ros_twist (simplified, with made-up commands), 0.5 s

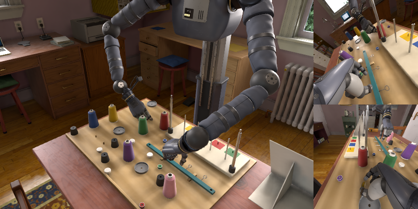R 281 -132 31, -49 26 -84, 46 89 0, 11, tips 15 29 124, 16 66 125, 6 44 73, -10 40 65, -21 39 59. L 472 186 67, -13 0 -99, 2 100 0, 18, tips 15 -24 124, 15 -70 125, 6 -44 74, -10 -40 66, -21 -39 60. Base. Camera 1048 582 746, -65 -56 -52, -65 76 -1

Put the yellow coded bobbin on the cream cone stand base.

right_twist: {linear: {x: 0.001, y: -0.001, z: -0.005}, angular: {x: 0.00, y: -0.01, z: 0.00}}
right_gripper: {position: 0.002}
right_thumb: {thumb_x: 0.000, thumb_y: 0.009, thumb_z: 0.001}
right_index: {index_x: 0.000, index_y: -0.008, index_z: 0.002}
right_middle: {middle_x: 0.000, middle_y: -0.002, middle_z: 0.002}
right_ring: {ring_x: 0.000, ring_y: 0.000, ring_z: 0.000}
right_little: {little_x: 0.000, little_y: 0.000, little_z: 0.000}
left_twist: {linear: {x: 0.000, y: 0.000, z: 0.000}, angular: {x: 0.00, y: 0.00, z: 0.00}}
left_gripper: {position: 0.018}
left_thumb: {thumb_x: 0.000, thumb_y: 0.000, thumb_z: 0.000}
left_index: {index_x: 0.000, index_y: 0.000, index_z: 0.000}
left_middle: {middle_x: 0.000, middle_y: 0.000, middle_z: 0.000}
left_ring: {ring_x: 0.000, ring_y: 0.000, ring_z: 0.000}
left_little: {little_x: 0.000, little_y: 0.000, little_z: 0.000}
cmd_vel: {linear: {x: 0.000, y: 0.000}, angular: {z: 0.000}}
